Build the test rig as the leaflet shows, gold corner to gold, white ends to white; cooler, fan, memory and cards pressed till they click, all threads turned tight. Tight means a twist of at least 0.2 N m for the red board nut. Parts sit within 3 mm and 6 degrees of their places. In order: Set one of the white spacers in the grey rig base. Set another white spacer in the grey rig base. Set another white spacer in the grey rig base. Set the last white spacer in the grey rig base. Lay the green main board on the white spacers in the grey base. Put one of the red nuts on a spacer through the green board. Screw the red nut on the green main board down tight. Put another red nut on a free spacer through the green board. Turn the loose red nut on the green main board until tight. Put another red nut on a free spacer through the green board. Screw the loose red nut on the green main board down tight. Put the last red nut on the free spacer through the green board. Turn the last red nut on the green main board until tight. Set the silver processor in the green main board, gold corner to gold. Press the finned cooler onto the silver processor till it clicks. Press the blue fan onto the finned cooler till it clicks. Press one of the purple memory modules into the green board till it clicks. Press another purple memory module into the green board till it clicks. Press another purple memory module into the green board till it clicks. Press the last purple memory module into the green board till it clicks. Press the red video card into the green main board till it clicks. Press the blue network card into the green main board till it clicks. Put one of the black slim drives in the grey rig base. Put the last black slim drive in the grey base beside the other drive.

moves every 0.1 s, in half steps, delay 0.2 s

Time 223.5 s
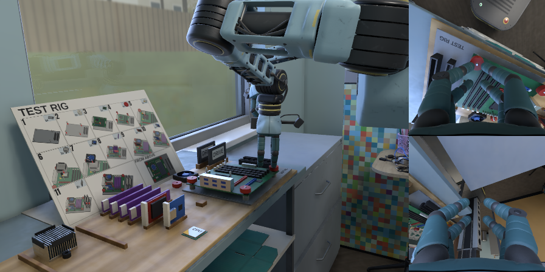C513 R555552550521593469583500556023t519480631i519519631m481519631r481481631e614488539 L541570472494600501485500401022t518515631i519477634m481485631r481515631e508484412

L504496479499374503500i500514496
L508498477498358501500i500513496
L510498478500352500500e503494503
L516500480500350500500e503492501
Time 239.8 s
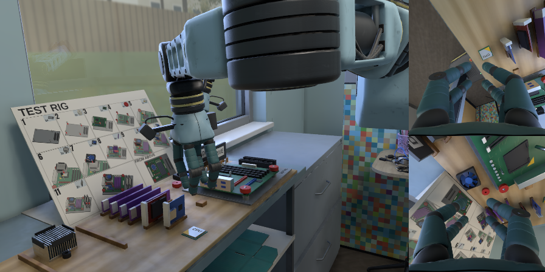C513 R481551472466593489529499404032t519476631i519524631m481525631r481476631e568479500 L493553389507600503459500591018t518517631i519483631m481483631r481517631e524497318

R481594475e478574457 L471494451
R496584495e489570483
R503556501501502502500e495550493
hold
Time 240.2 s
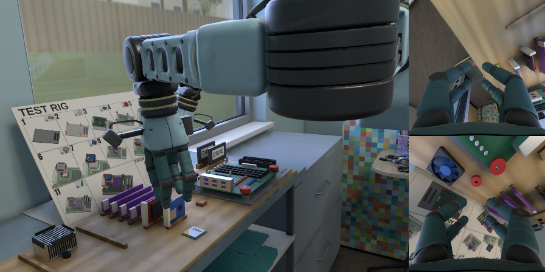C513 R474564463463593496510499401032t519476631i519524631m481525631r481476631e563490490 L485552377507600503458501591018t518517631i519483631m481483631r481517631e528499315

hold
hold
R503500501
hold
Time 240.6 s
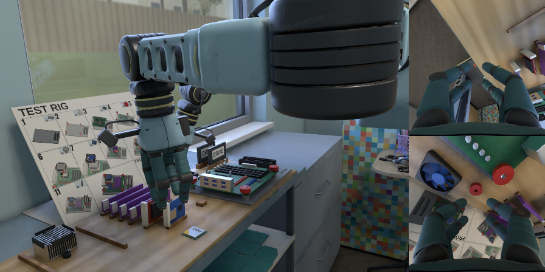C513 R474569463463593496510500400032t519476631i519524631m481525631r481476631e563494490 L485552376507600502459501591018t518517631i519483631m481483631r481517631e528499315

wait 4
L503498503
hold
hold
hold
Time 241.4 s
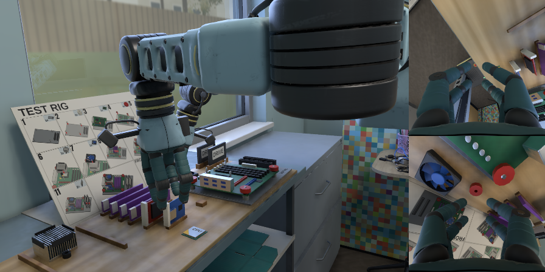C513 R474569463463593496510500400032t519476631i519524631m481525631r481476631e563494490 L485552377507600502458501591018t518517631i519483631m481483631r481517631e528499315

R505498502500502500500
R503504503500510500500
R504512505500522500500
R504522505501532502500e496522484 Le498502501
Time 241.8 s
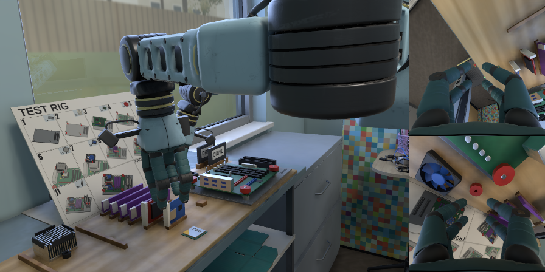C513 R474569463463593497508500400032t519476631i519524631m481525631r481476631e563494490 L485552377507600502459501591018t518517631i519483631m481483631r481517631e528499315

R504530505501538502500e495534483
R504534505501530502500
R503534503500518500500
R503524503
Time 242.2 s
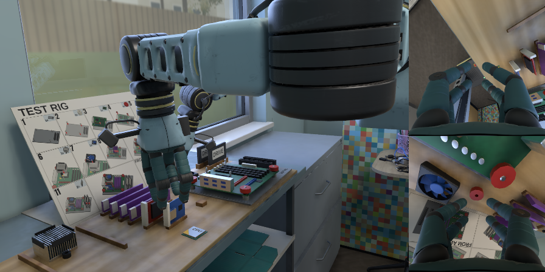C513 R474574464463593504490500401032t519476631i519524631m481525631r481476631e562497488 L485552377507600502459501591018t518517631i519483631m481483631r481517631e528499315

hold
hold
Rt500505500i500495500m500496500r500505500
hold
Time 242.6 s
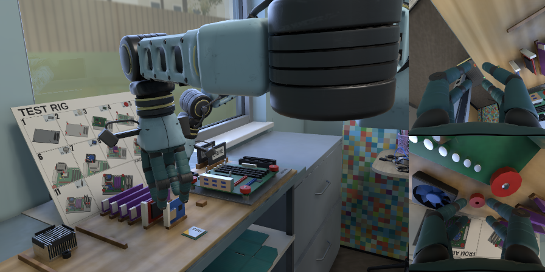C513 R474577465463593505487500401032t519476631i519524631m481525631r481476631e562500486 L485552377507600502459501591018t518517631i519483631m481483631r481517631e528499315

Rt500505500m500496500
Rt500503500i500497500m500496500r500504500
Ri500497499r500503499
Rt500505498i500491497m500493498r500508497
